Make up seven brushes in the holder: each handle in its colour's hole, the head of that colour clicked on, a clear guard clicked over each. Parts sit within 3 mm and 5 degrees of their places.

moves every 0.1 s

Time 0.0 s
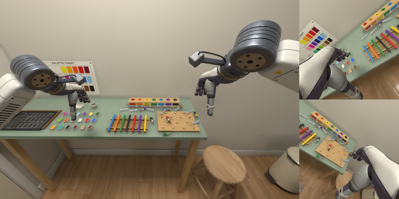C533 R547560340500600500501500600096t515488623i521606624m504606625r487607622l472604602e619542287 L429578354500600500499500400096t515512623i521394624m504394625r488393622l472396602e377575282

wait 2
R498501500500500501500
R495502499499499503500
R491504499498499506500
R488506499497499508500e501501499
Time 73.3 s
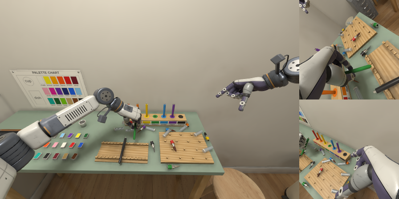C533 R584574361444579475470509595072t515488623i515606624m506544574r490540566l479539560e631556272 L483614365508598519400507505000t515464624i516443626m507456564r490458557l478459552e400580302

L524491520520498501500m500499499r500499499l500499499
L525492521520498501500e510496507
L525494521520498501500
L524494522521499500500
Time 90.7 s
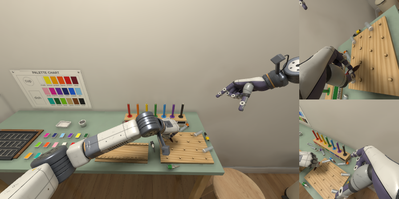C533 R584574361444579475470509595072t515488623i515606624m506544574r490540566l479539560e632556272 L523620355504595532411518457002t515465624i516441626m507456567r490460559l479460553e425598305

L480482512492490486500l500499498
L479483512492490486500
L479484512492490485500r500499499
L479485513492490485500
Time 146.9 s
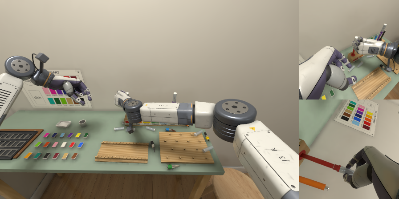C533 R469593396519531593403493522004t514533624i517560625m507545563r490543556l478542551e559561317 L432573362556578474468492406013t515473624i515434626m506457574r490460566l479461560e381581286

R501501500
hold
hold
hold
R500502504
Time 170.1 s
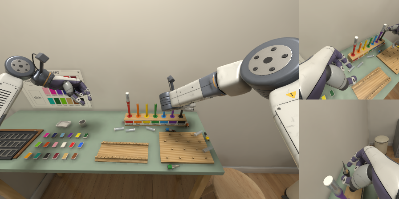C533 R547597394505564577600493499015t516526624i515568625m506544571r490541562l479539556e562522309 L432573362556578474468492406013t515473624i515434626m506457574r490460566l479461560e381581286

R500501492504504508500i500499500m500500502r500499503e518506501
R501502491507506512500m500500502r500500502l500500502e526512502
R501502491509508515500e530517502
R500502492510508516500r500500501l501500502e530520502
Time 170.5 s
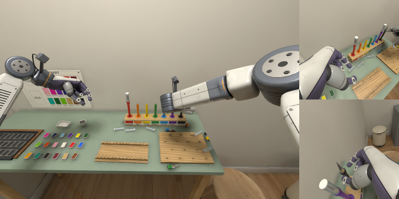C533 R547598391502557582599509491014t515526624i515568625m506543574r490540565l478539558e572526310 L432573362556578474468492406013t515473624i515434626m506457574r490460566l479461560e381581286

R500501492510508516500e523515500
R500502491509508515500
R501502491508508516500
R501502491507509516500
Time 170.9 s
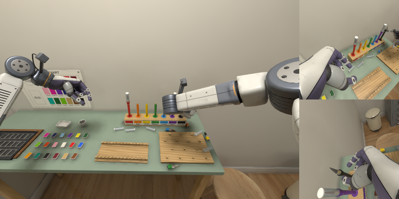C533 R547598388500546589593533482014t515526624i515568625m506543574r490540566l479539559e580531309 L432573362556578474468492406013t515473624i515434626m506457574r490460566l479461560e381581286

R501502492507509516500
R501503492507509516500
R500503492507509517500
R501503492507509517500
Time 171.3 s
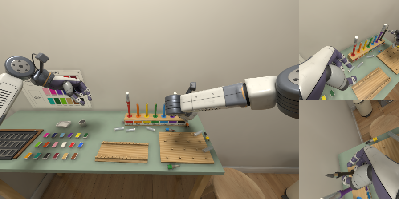C533 R548598385503538593579555475014t515526624i515568625m506543574r490540566l479539559e585533308 L432573362556578474468491406013t515473624i515434626m506457574r490460566l479461560e381581286

R501503492507509516500
R502503492506510515500
R501504492505511516500
R502504493505511516500
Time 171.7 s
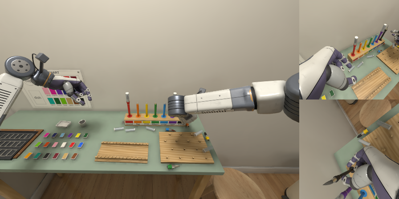C533 R548599381509530595560574471014t515526624i515568625m506543574r490540566l479539559e590536307 L432573362556578474468491406013t515473624i515434626m506457574r490460566l479461560e381581286

R502504493506511515500
R502503494506511515500
R502504494506510515500
R503504494506511516500e510505496
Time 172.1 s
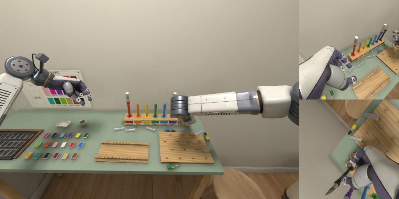C533 R550601379518525595538588470014t515526624i515568625m506543574r490540566l479539559e595539306 L432573362556578474468491406013t515473624i515434626m506457574r490460566l479461560e381581286

R503504494505512515500
R503504494505512515500
R503505495505512515500
R503505495505512515500
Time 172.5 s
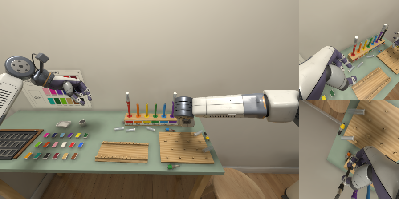C533 R551603376529523593512595472014t515526624i515568625m506543574r490540566l479539559e598542304 L432573362556578474468492406013t515473624i515434626m506457574r490460566l479461560e381581286

R503504496505512514500
R503505496505512515500
R504505496504512515500
R504505496504513515500
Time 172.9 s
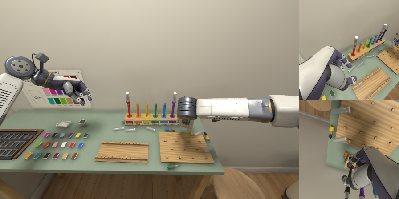C533 R553604374540524588487597479014t515526624i515568625m506543574r490540566l479539559e602546303 L432573362556578474468492406013t515473624i515434626m506457574r490460566l479461560e381581286

R504505496504513514500
R503504497504513514500
R503505497504513514500
R504505498504513514500
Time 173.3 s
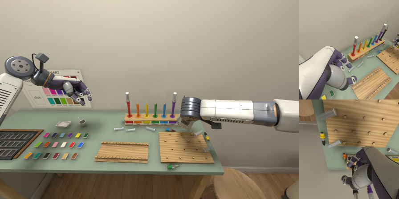C533 R555606373549528582467594487014t515526624i515568625m506543574r490540566l479539559e605550301 L432573362556578474468491406013t515473624i515434626m506457574r490460566l479461560e381581286

R504505498504513514500
R504505498504513514500
R504505498504513514500e507505495
R504505498504513514500
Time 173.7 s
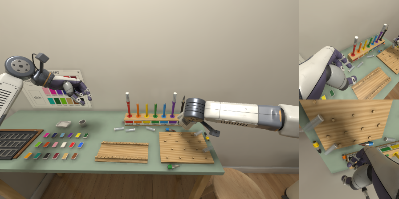C533 R557609371559536573446584503014t515526624i515568625m506543574r490540566l479539559e609553299 L432573362556578474468491406013t515473624i515434626m506457574r490460566l479461560e381581286

R504504498504514514500
R504505498503514514500
R504506499503513514500
R505505499504513514500
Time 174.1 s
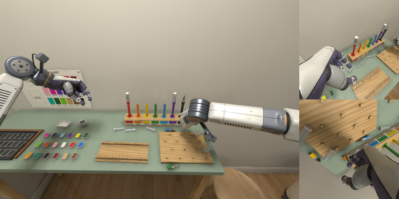C533 R559611370564545562432571519014t515526624i515568625m506543574r490540566l479539559e612556297 L432573362556578474468491406013t515473624i515434626m506457574r490460566l479461560e381581286

R505505499504514514500
R504505499504514514500
R504506499503514514500
R504506499503514513500
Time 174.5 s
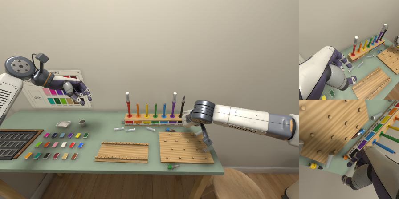C533 R561614369565555552425555537014t515526624i515568625m506543574r490540566l479539559e615560294 L432573362556578474468491406013t515473624i515434626m506457574r490460566l479461560e381581286

R505506500503514513500
R504505500504513514500
R504506500504514514500
R504506500503514513500
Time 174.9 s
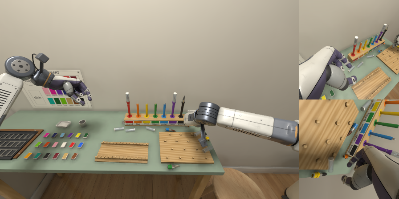C533 R562617369563566542425537554014t515526624i515568625m506543574r490540566l479539559e617564291 L432573362556578474468491406013t515473624i515434626m506457574r490460566l479461560e381581286

R504507500503514514500e505505494
R504506500504513514500
R504506499504513514500
R504507499503514514500
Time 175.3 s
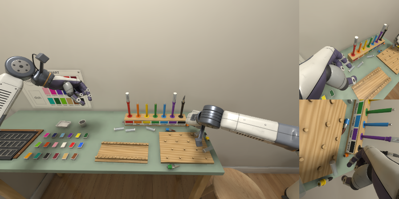C533 R564620369556576533431520570014t515526624i515568625m506543574r490540566l479539559e620566288 L432574362556578474468492406013t515473624i515434626m506457574r490460566l479461560e381581286

R504507500503514514500
R504507501504514513500
R503507501504512512500
R501507500503510511500
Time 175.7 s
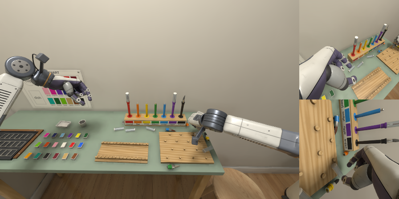C533 R565623368546584527444504583014t515526624i515568625m506543574r490540566l479539559e621570285 L432574362556578474468491406013t515473624i515434626m506457574r490460566l479461560e381581286

R501506500502507508500
hold
R500501500500501500500
hold
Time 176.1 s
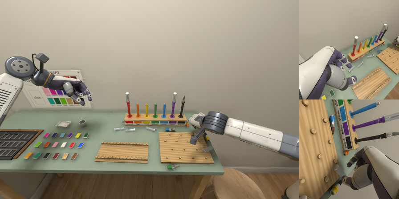C533 R565625368542587526449499586014t515526624i515568625m506543574r490540566l479539559e622572284 L432573362556578474468491406013t515473624i515434626m506457574r490460566l479461560e381581286

hold
R501505501
R501510502
R501514502
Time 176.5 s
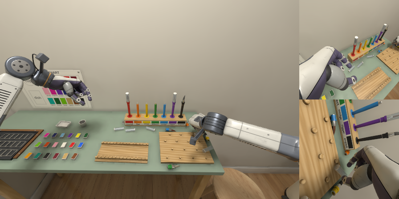C533 R565627369542587525449499586014t515526624i515568625m506543574r490540566l479539559e622573285 L432573362556578474468492406013t515473624i515434626m506457574r490460566l479461560e381581286

R500514501
R500512500
R500509500t500505500i500495500
R500506500499500500500
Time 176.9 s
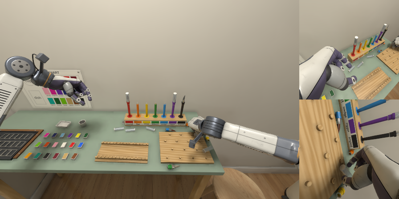C533 R565632369542587526449499586013t515527624i515567625m506543574r490540566l479539559e621575285 L432573362556578474468491406013t515473624i515434626m506457574r490460566l479461560e381581286

Rt500505500i500495500
Rt500504500i500495500
Rt500504500i500495500
Rt500501500i500499500
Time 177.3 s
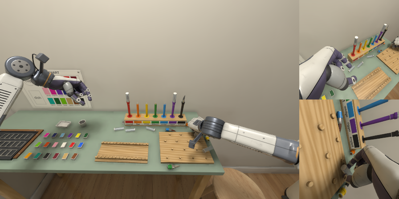C533 R565632369542587525449500586006t515532625i515562626m506544574r490540566l479539559e621575285 L432574362556578474468491406013t515473624i515434626m506457574r490460566l479461560e381581286

R500499500t501505498i501495498m500500499r500500499
R500493500500501502500t501509497i502491497m500500497r500500497l500500498
R500484501500502505500t501512496i502489496
R500478502500505510500t501511497m500500497r500500497l501500497e506489496
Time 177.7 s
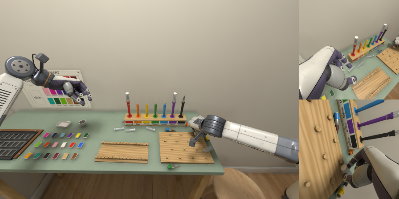C533 R565629369540588524450499587004t515533624i516561625m506544572r490540564l479539558e621574284 L432574362556578474468491406013t515473624i515434626m506457574r490460566l479461560e381581286

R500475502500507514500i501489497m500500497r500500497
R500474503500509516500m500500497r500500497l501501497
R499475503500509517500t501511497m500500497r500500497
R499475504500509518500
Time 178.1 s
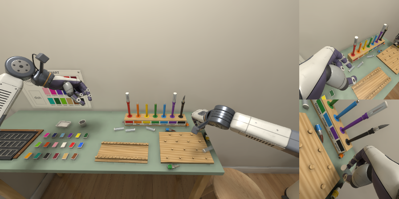C533 R564619370522595521462489592004t515533624i515560626m507544568r490540560l479540554e624571282 L432574362556578474468492406013t515473624i515434626m506457574r490460566l479461560e381581286

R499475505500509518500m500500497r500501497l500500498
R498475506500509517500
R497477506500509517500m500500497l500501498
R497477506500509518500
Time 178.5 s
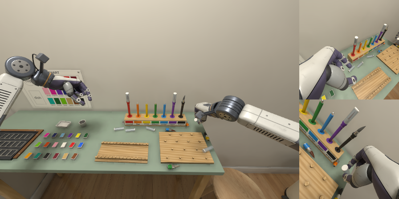C533 R562609372501598519478481596004t515533624i515560626m507544565r491541558l479540552e626570280 L432574362556578474468491406013t515473624i515434626m506457574r490460566l479461560e381581286

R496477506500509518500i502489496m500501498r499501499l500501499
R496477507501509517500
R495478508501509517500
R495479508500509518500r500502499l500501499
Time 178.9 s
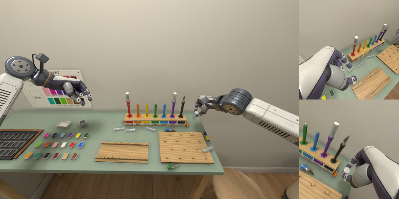C533 R560599375479595521496477597005t515533624i516560625m507545563r490541557l479541551e626570279 L432574362556578474468491406013t515473624i515434626m506457574r490460566l479461560e381581286

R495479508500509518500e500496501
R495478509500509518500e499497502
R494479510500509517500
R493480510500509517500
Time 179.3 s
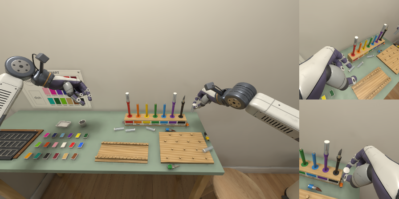C533 R557590379458587525514479597005t515533624i516560625m507545563r490543556l478542551e626569280 L432574362556578474468492406013t515473624i515434626m506457574r490460566l479461560e381581286

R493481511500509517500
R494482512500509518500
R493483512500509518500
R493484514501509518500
